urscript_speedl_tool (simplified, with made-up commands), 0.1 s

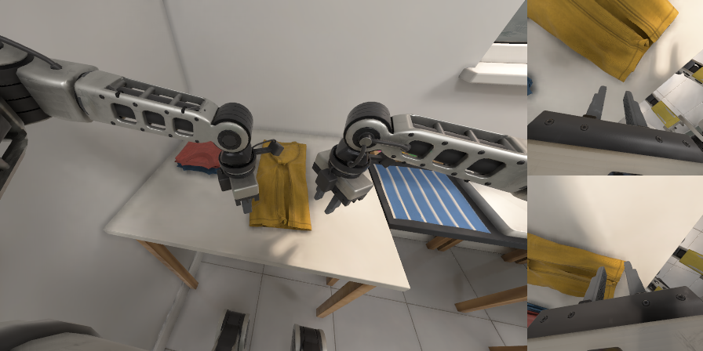R 148 347 259, -6 100 5, 41 7 -91, 32. L -45 350 263, 2 100 5, 29 4 -96, 32. Base. Camera 439, 0 70 71, 100 0 0

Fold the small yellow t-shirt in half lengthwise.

right: speedl(in_tool([-0.045, 0.018, 0.028, 0.03, 0.00, 0.56]), a=5)
right: rq_move(180)
left: speedl(in_tool([0.014, 0.030, 0.024, 0.05, 0.07, 0.41]), a=5)
left: rq_move(182)
set_base([0.000, 0.000, 0.00])
